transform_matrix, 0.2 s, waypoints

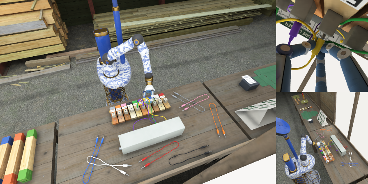R 504 249 102, 89 -27 -36, 28 96 -2, 4, tips 0 -21 145, 2 1 146, -7 0 147. Base. Camera 1153 -43 1092, -61 17 -77, 31 95 -3
matrix: -0.352 0.277 0.894 0.504 0.081 0.961 -0.266 0.249 -0.933 -0.021 -0.360 0.102; gripper: 0.004; thumb: 0.000 -0.021 0.145; index: 0.002 0.001 0.146; middle: -0.007 0.000 0.147
base: 0.000 0.000 0.000

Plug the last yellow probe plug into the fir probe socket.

matrix: -0.367 0.276 0.888 0.506 0.087 0.961 -0.263 0.250 -0.926 -0.019 -0.377 0.090; gripper: 0.040; thumb: 0.000 0.009 0.127; index: -0.033 -0.019 0.107; middle: 0.033 -0.019 0.107
base: 0.000 0.000 -0.001
